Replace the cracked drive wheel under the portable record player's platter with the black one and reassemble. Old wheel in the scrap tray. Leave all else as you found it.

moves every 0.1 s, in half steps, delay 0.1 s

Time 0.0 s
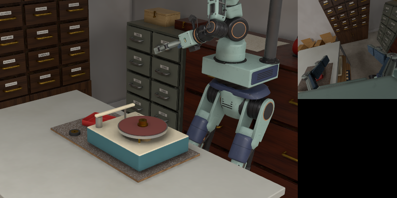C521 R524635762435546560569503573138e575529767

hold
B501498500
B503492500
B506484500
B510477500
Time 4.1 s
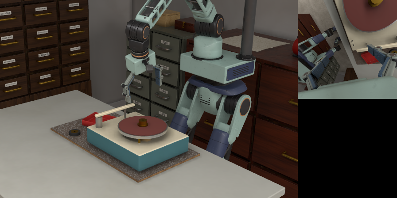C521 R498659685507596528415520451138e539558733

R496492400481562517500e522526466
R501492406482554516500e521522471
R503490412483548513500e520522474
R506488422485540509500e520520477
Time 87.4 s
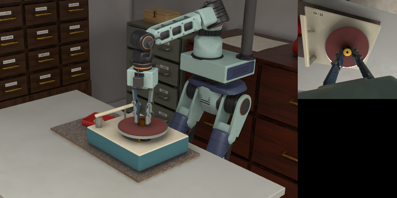C521 R499667652501600499591499458028e566587708

R500508503502522499500
R498508501502504499500
R500506500499480498500
R502504499499456498500
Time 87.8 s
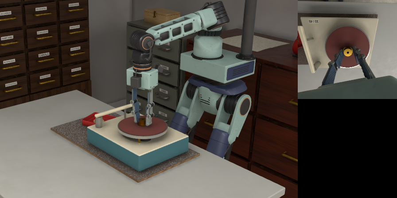C521 R499668653501600499588499452040e566587708

R502504499500426500500
R502504499500402500500
R502504499499388498500
R500504497497384500500e485482507
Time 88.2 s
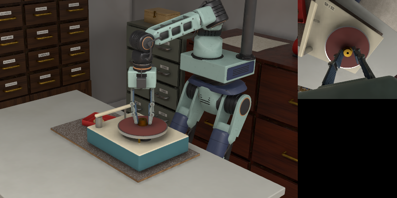C521 R499668653502600501599498516040e564585709

R500504497498388501500
R503504498500388500500
R503504498500386500500
R502504499500386500500
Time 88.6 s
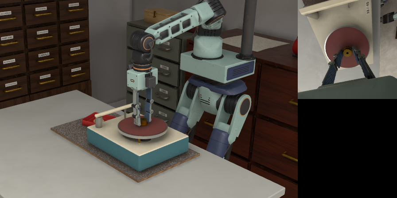C521 R499668652501600501554498584041e562582710

R501502502500388500500
R500498500498388501500
R500498500497388500500
R500498500500388500500
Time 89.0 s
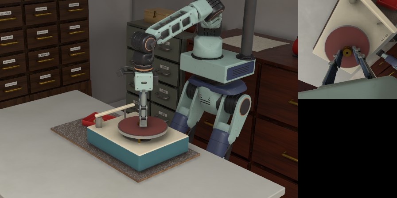C521 R499668653499600501474498596041e561579712

R500500500500388500500
R502500499498390501500
R500500500497390500500
R500498500497388500500
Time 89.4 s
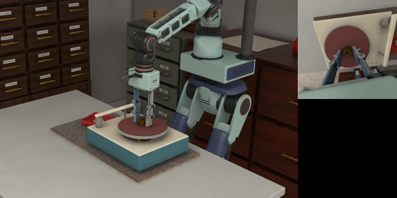C521 R499668653498600501411498545041e558575714

R500500500500390500500e495492506
R500498500498388501500e503498500
R502500499498388501500
R500500500498388501500e497494502
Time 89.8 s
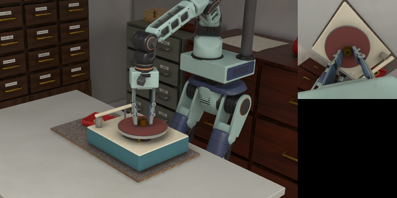C521 R499668653498600499404498474041e558574715

R500500500500390500500
R502500499500388500500e497500500
R499498498498386501500e502502499
R500500500498386501500e497502500
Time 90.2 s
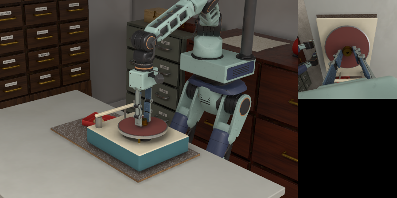C521 R499668652499600498463498407041e557573715

R500500500500388500500
R500500500500392500500
R500500500498414501500
R500498500498440501475
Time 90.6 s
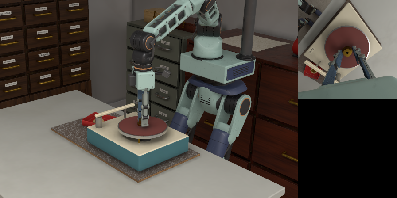C521 R499668653501600499532499405041e554572716

R500500500500468500500
R500500500
hold
hold
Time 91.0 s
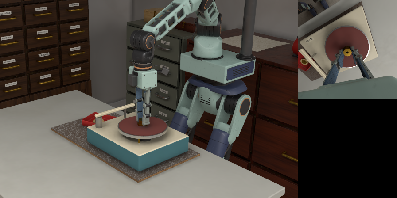C521 R499668653501600499551499414029e553571717

R502504499500522500500
R502504499502548499500
R502504499502578499500
R500504500502600499500
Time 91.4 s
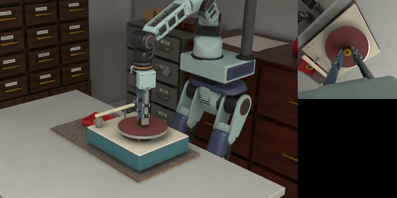C521 R499668653501600499521498402029e554572716

R500506500500612500500
R500506500502616499500
R500506500502616499500
R498506501502616499500
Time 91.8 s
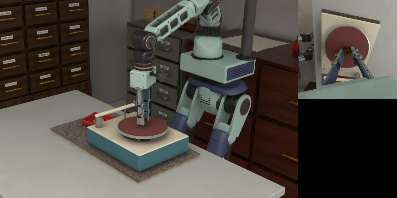C521 R499668652499600498443498418029e559574714

R498506501503614500500
R498506501503614500500
R500506503502616499500
R500506503502614499500
